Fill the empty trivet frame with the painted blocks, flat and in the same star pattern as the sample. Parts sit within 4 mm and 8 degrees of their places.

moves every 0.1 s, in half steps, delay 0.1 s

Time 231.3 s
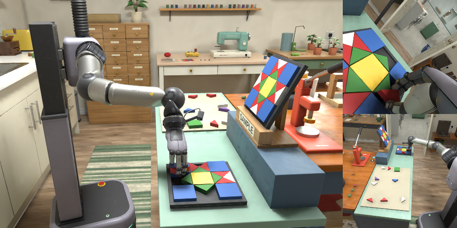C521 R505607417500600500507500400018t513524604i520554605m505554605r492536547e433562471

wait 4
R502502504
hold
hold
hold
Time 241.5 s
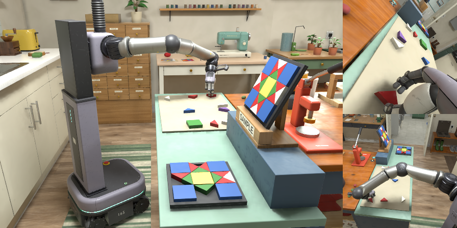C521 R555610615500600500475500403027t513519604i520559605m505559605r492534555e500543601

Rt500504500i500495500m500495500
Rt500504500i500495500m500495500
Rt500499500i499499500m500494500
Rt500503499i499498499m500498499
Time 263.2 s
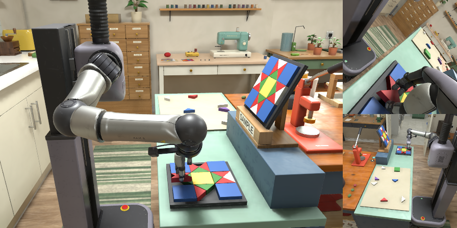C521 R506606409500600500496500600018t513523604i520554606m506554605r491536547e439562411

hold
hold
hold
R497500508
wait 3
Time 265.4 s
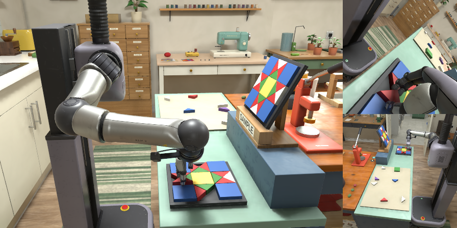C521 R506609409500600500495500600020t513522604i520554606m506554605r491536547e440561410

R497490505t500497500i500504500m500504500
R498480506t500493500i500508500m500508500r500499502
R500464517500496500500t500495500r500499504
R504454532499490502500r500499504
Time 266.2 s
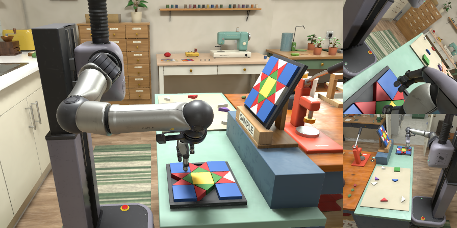C521 R509599420501600500483500599036t513515604i520564606m506564605r492534553e444557410

R533498659500450500500
R534502665502448501500r500500501
R536502666502448501500
R537502667502448501500
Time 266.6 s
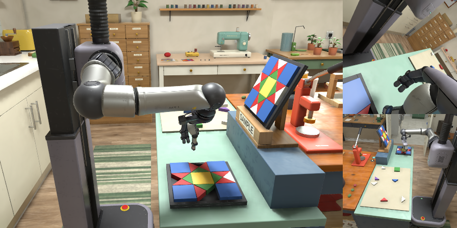C521 R514598443500600499458501591036t512515604i520564606m506564605r491534555e455548411

R537502667500448500500
R536504669501448498500
R536504669501448498500
R536504669503448499500
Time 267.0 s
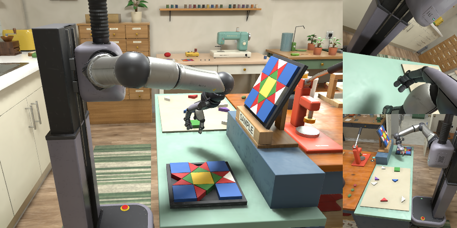C521 R521598474500600499430501571036t512515604i520564606m506564605r491534556e484531427

R539502668503448499500
R539502668503448499500
R537502667501448498500e581516639
R536502666501448498500e566528643
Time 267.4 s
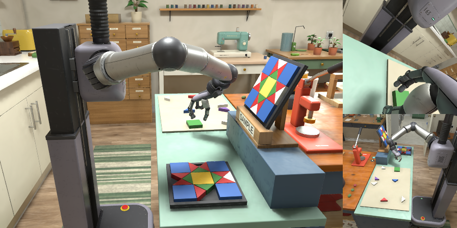C521 R527598498499600499413500550036t512515604i520564606m506564605r491534556e499529446

R532502651501452498500
R527502629503460499500
R520502594501472498500
R514502564501482498500
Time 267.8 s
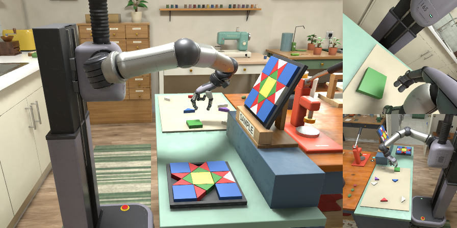C521 R532598524499600499403500523036t512515604i520564606m506564605r491534556e510534473

R508502535501490498500
hold
hold
hold
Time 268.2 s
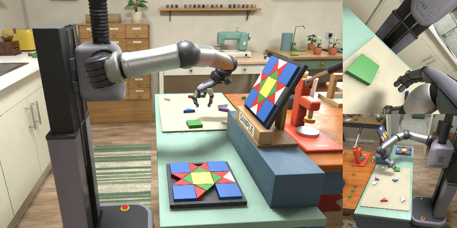C521 R534598532500600500401500515036t512515604i520564606m506564605r491534556e510536483

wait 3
R502502501
hold
hold
B498503502
B494512509
B488524518
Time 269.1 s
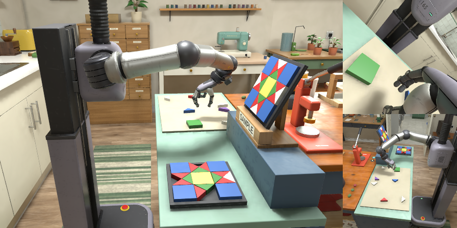C521 R534598533500600500401500514036t512515604i520564606m506564605r491534556e510536486

B482535526
B476544533
B472550538
B471553541
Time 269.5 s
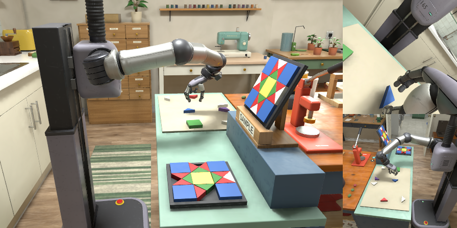C521 R522598558500600500400500506036t512515604i520564606m506564605r491534556e501536511

B471553541
B473551539
B477546535
B482535526
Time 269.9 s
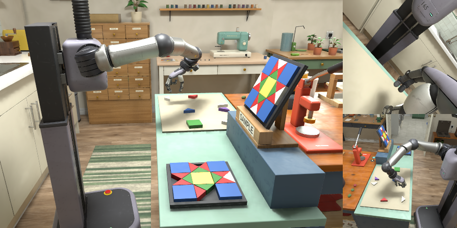C521 R500597592501600500400501494036t512515604i520564606m506564605r491534556e488537541

B489523517
B495511507
hold
hold
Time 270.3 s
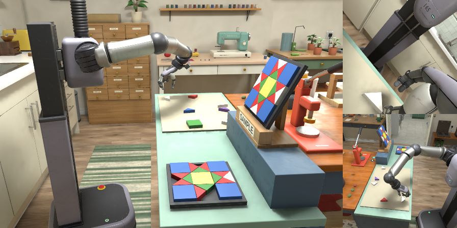C521 R494598604500600499401500489036t512515604i520564606m506564605r491534556e484536546

hold
hold
hold
hold
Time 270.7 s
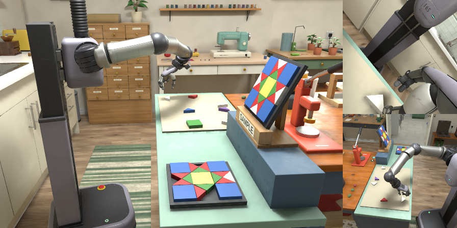C521 R494598603500600500401500490036t512515604i520564606m506564605r491534556e484536546

hold
hold
hold
R497514501
R497526501
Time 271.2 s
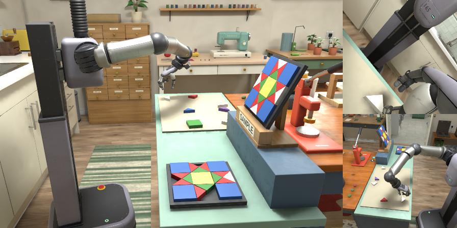C521 R494598603500600500401500490036t512515604i520564606m506564605r491534556e484536546

R496542499
R496550499
R496546499
R497536501
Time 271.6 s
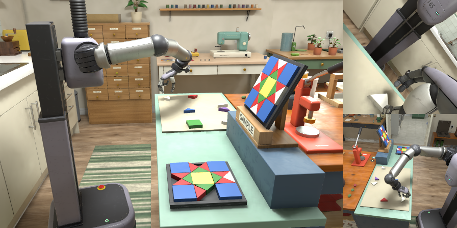C521 R494604602500600500401500490036t512515604i520564606m506564605r491534556e485539546

hold
R500510500
hold
hold
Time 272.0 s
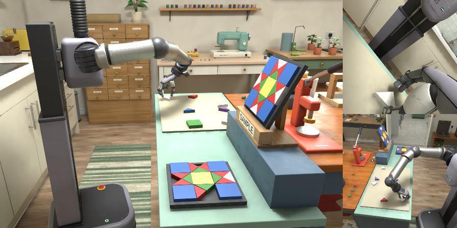C521 R494608602500600500401500490036t512515604i520564606m506564605r491534556e485541547

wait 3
R496500499
hold
hold
R498502499
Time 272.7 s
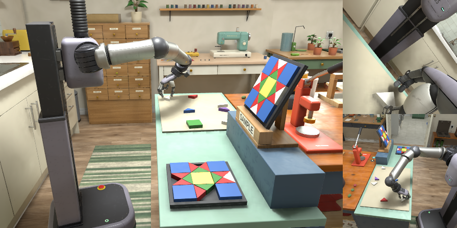C521 R494608602500600500401500490036t512515604i520564606m506564605r491534556e485541547

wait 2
R499514502t500505500i500494500m500495500
R501526503
R501524503i500493500m500495500
Rt500504500i500493500m500494500
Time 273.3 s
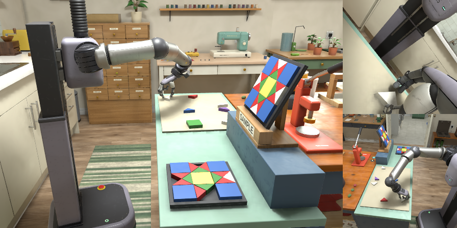C521 R494611602500600500401500490027t512519604i520559606m506559605r491534556e485543547

Rt500504500i500493500m500495500
R497502501t500504500i500493500m500494500
Rt501500500i499496500m500499500
Rt501505499i499497499m500498499r500500499
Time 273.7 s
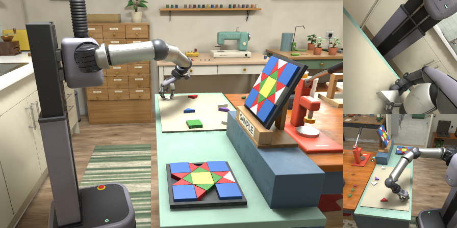C521 R494611602500600500401500490020t512521605i521553606m506555606r491534556e485543547

Rt501510498i499496498m499496498r500500498
Rt501511497r500500497
Rt500508498m500497499
Rr500500498
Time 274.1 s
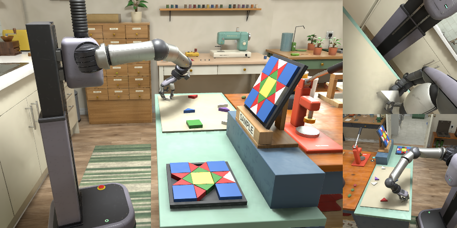C521 R494612602500600500401500490018t513522604i520552606m505554605r491534553e485543547

R497496501r500500498
R498486499r500500498
R502470494500502500500t501508498r500500498
R504454483500508500500i499495498r500500498
